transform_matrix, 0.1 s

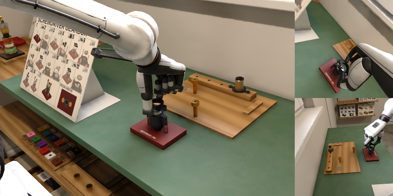R 527 -57 94, 0 1 -100, 92 38 0, 24, tips 24 36 154, 24 98 156, 9 64 89, -14 61 80, -31 59 72. Base. Camera -20 -633 566, 58 65 -49, 71 -70 -8
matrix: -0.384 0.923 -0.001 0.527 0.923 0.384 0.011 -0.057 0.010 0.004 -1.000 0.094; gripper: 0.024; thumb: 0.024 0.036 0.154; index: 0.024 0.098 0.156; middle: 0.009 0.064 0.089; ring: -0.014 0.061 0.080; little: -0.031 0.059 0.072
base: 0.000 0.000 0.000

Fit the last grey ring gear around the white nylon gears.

matrix: -0.384 0.923 0.002 0.527 0.923 0.384 0.009 -0.057 0.007 0.005 -1.000 0.094; gripper: 0.009; thumb: 0.024 0.043 0.152; index: 0.025 0.092 0.153; ring: -0.014 0.061 0.079; little: -0.030 0.059 0.072
